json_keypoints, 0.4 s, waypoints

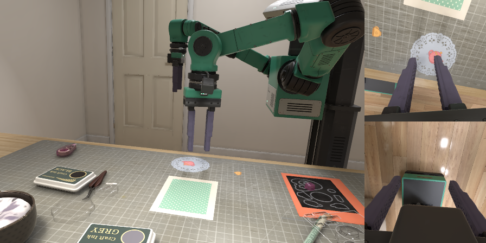R 497 21 896, 0 0 -100, 0 -100 0, 80. L 347 471 812, 1 1 -100, 95 31 1, 29. Camera 282 1062 1017, 17 -96 -24, -98 -19 4
{"right": {"points": [497.4, 21.6, 1015.6, 496.9, 71.3, 895.5, 496.9, -28.7, 895.7]}, "left": {"points": [345.9, 470.4, 932.4, 370.0, 478.7, 812.6, 323.8, 463.4, 812.2]}}

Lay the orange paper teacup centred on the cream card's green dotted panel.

{"right": {"points": [496.5, 21.1, 1015.9, 496.3, 71.0, 895.8, 496.4, -29.0, 895.9]}, "left": {"points": [267.2, 481.8, 934.9, 291.9, 484.9, 815.0, 243.4, 479.7, 814.8]}}
